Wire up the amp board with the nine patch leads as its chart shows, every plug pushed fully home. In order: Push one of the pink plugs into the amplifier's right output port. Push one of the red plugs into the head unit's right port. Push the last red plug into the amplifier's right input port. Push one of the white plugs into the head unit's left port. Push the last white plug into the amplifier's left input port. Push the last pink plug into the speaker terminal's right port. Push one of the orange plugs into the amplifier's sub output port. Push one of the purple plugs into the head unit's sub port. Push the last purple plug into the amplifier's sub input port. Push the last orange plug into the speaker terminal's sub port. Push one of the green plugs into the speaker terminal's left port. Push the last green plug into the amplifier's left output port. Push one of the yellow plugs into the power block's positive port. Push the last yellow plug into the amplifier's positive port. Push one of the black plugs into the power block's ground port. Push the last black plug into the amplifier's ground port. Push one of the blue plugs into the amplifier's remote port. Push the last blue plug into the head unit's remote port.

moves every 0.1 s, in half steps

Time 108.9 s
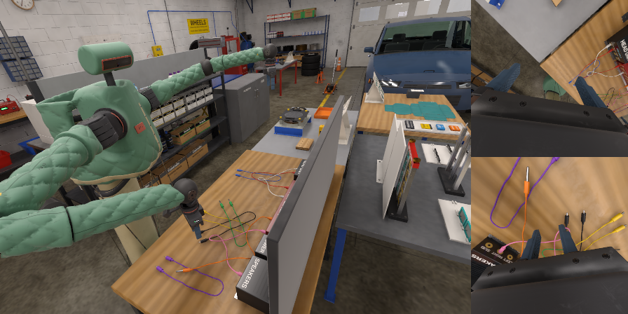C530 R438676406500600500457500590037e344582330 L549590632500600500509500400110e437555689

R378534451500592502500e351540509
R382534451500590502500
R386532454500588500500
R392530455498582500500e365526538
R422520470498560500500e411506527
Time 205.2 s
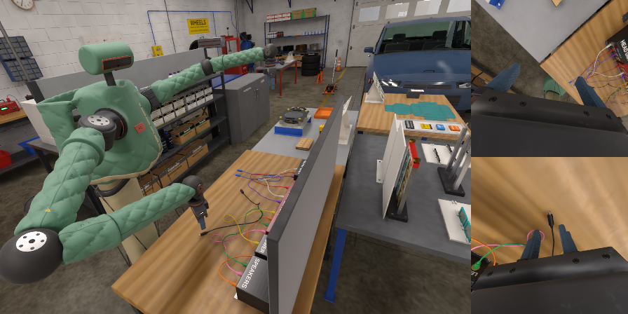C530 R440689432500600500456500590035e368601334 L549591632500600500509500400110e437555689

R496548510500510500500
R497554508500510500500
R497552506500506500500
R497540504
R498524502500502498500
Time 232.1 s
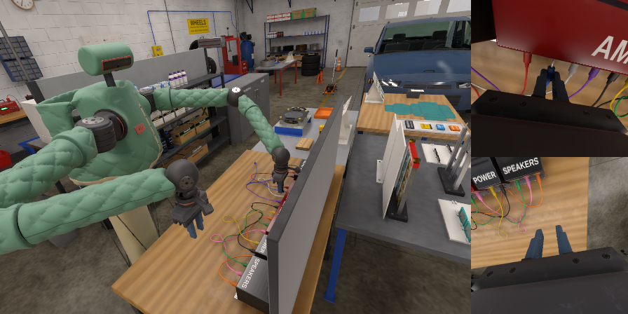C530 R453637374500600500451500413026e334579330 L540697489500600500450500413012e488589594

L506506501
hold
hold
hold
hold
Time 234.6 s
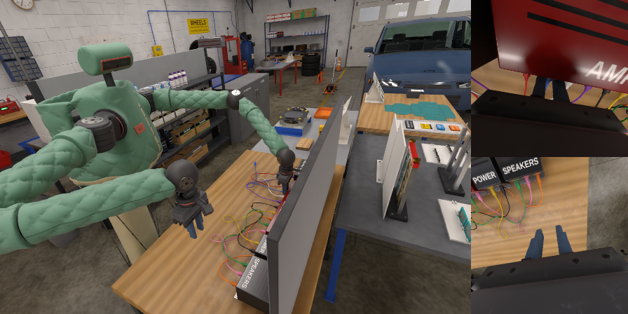C530 R453637374500600500451500413026e334579330 L546697487500600500451500413024e488592589

hold
L495492503
L493478505
L493462507500498500500e502486490
L489436519500492500500e500466510
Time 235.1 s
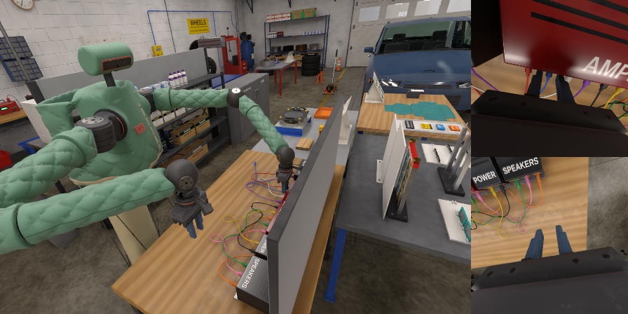C530 R453637374500600500451500413026e334579330 L545693487500600500452500412026e488589590

L483418534500484500510e501454531
Re518508499 L469430566500462500500
L459458595500440502500
L458474615500426500500
L455496621500424502500
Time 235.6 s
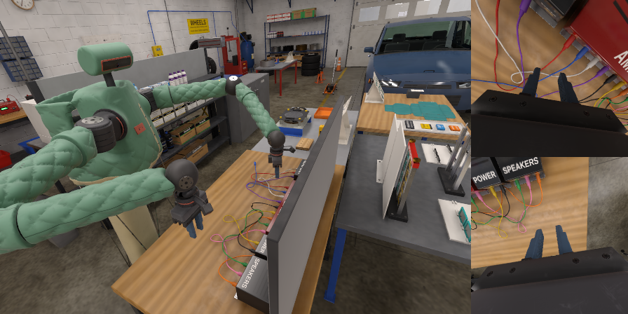C530 R453637374500600500451500413026e334579330 L536681509500600500496500400036e486576611

L457498619500422502500
L457502619500422500500
L456504617500422500500
L456504617500422500500e464492591
L455508619500424502500e463496583
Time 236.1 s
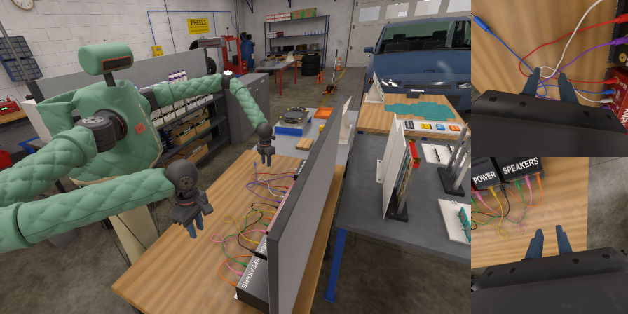C530 R453637374500600500451500413026e334579330 L526682539501600500562499422036e477571640

L458510617500424502500
L457514621500422502500
L458514615500424500500
L459516607502430500500e452506572
L463516595502438500500e459506556
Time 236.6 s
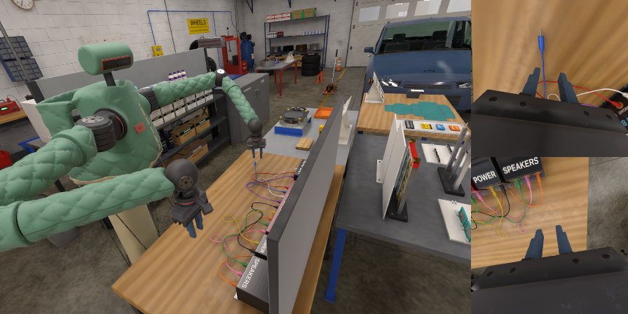C530 R453637374500600500451500413026e334579330 L515686569500600500598500478036e462572665

L473512573500452500500
L483508546500470500500
L491502521500486500500
hold
L498498502
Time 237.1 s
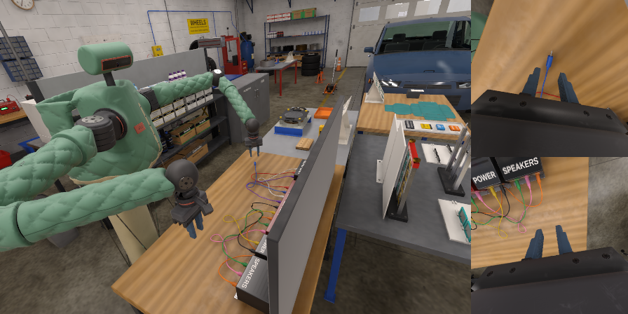C530 R453637374500600500451500413026e334579330 L512688577500600500600500497036e456572674

hold
L497500504500500500497
L497506504
L498516502
L498532502
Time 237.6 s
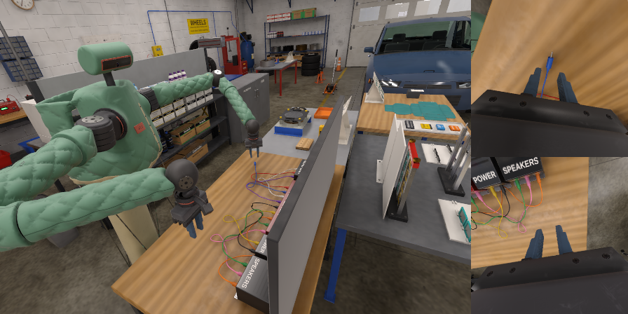C530 R453637374500600500451500413026e334579330 L512690577500600500600500497033e456573673

L498548502
L497556504e520532477
L498552502e520526477
L498538502
L496526501
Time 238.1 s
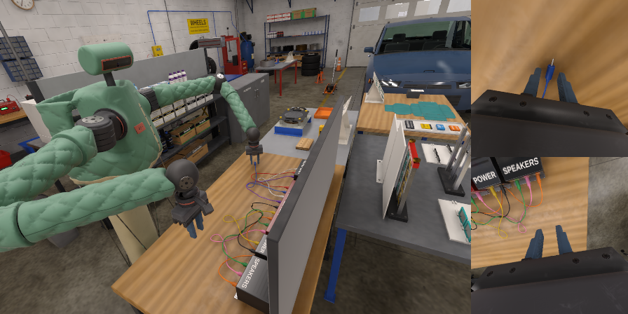C530 R453637374500600500451500413026e334579330 L512703577500600500600500497033e459579670

hold
hold
hold
L500498502500500500467
hold
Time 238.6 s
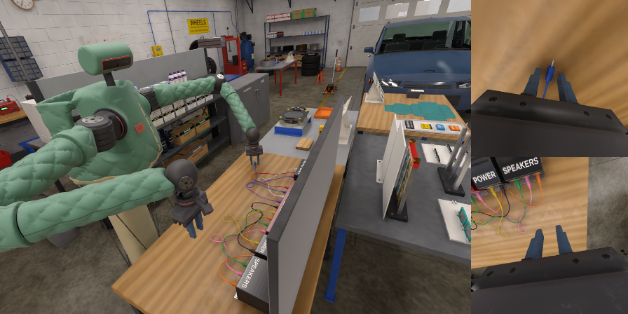C530 R453637374500600500451500413026e334579330 L512704577500600500600500497023e459580670

hold
hold
L497498504
hold
hold
hold
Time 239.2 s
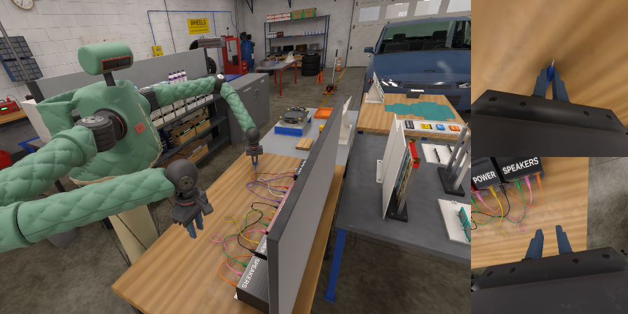C530 R453637374500600500451500413026e334579330 L512704577500600500600500497012e459580670

L498480502
L500458500500502500500
L503426492500510500500
L511406479500522500500e508458487
L530420450500550500500e533464455
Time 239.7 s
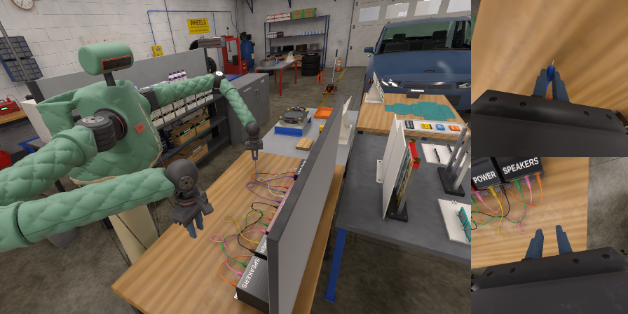C530 R453637374500600500451500413026e334579330 L513691575500600500599500490012e458574671

L549452421500578502500e559486420
L560482402500592502500e570504402
L562498398500598500500e569516393
L562502402498598498500e560520398
L557500406498596498500e554520397
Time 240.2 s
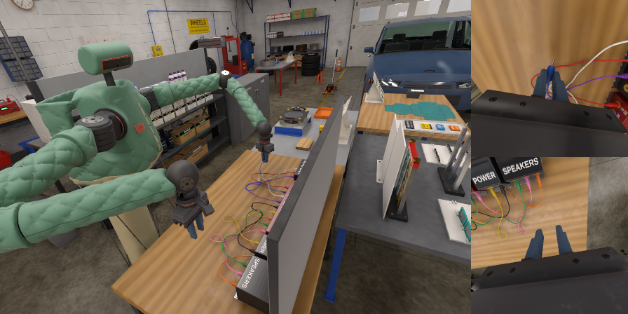C530 R453638374500600500451500413026e334579330 L529686551499600500561501421012e472573649

L557500406498596498500
L557500404500596500500
L560502402500598500500
L562510402498594500500e539540381
L562528413498580498500
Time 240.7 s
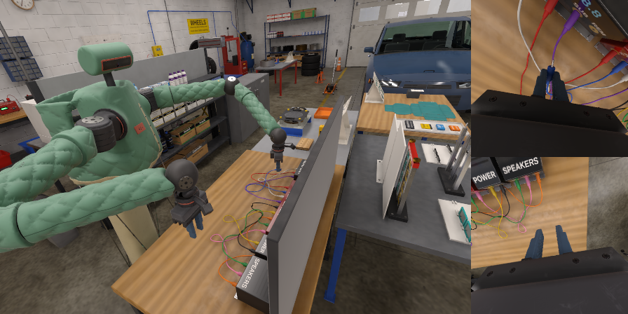C530 R453637374500600500451500413026e334579330 L545687524499600500478500402012e483579623

L558542428498562498500
L541548456498536498500
L523538481
L510520500500502498500
hold
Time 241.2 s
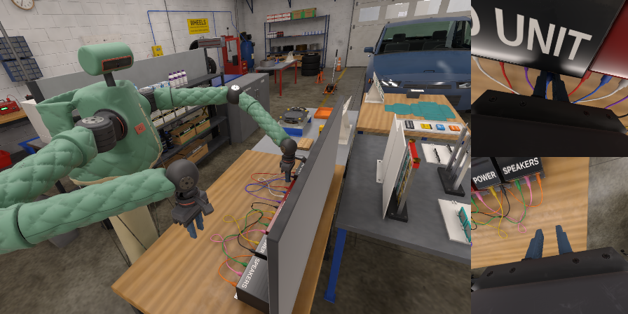C530 R453637374500600500451500413026e334579330 L554698513499600500451500413012e486589608

hold
hold
hold
hold
hold
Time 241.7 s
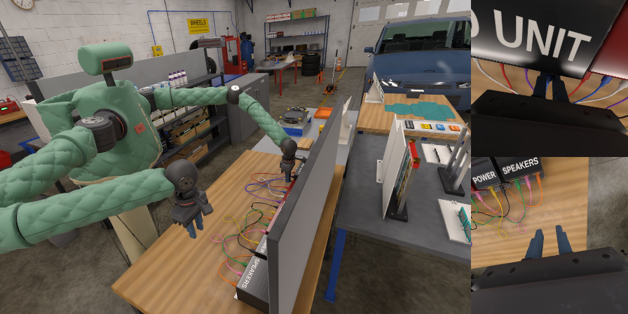C530 R453637374500600500451500413026e334579330 L555697513500600500451500413012e486589607

L500496502
L504494501
L507494497
L509496497
L509498497
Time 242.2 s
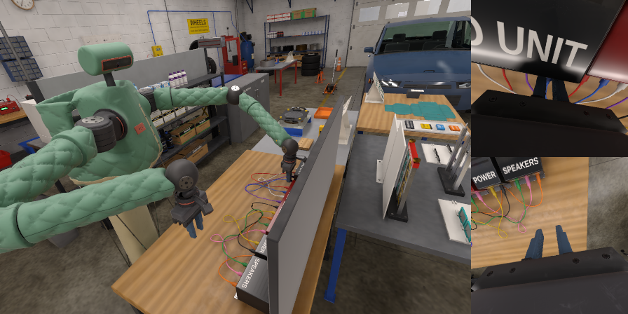C530 R453637374500600500451500413026e334579330 L556697513500600500451500413012e486589606

L507498497
L507496497
L509496495
L511496496
L509496495
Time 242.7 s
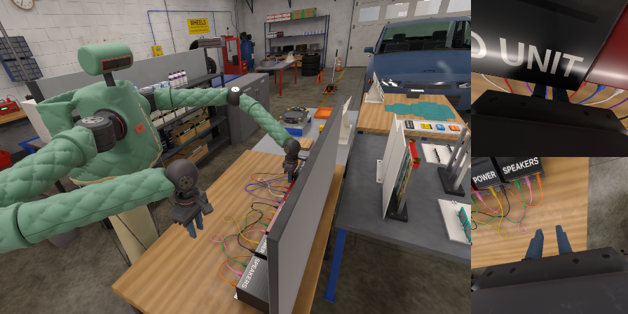C530 R453637374500600500451500413026e334579330 L558697512499600501451500413012e487590603

L511498494
L513498494
L511498496
hold
hold
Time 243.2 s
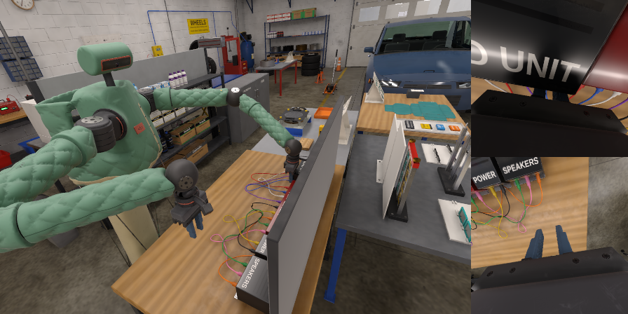C530 R453637374500600500451500413026e334579330 L559697511498600501451500413012e487591602

L502498500
L500498502498500498513
L498498502498500498500
hold
hold
